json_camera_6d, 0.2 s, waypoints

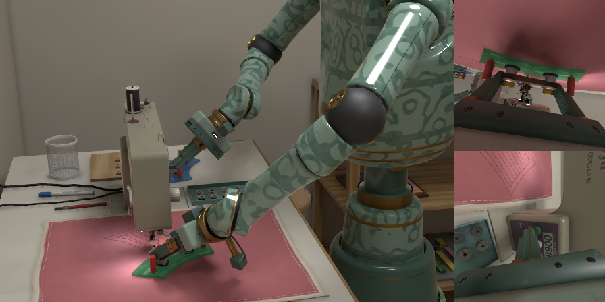R -114 28 1748, -73 68 -3, -60 -66 -45, 0. L -102 188 1477, -58 38 72, -69 25 -68, 94. Base. Camera 696, -2 -94 -33
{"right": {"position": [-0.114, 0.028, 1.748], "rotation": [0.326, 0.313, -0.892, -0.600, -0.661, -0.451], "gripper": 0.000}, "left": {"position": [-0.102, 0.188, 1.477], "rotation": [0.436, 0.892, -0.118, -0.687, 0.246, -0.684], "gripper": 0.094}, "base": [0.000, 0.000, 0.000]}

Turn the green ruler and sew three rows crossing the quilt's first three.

{"right": {"position": [-0.114, 0.028, 1.748], "rotation": [0.315, 0.315, -0.895, -0.607, -0.658, -0.446], "gripper": 0.000}, "left": {"position": [-0.096, 0.190, 1.489], "rotation": [0.441, 0.889, -0.128, -0.685, 0.241, -0.687], "gripper": 0.086}, "base": [0.000, 0.000, 0.000]}
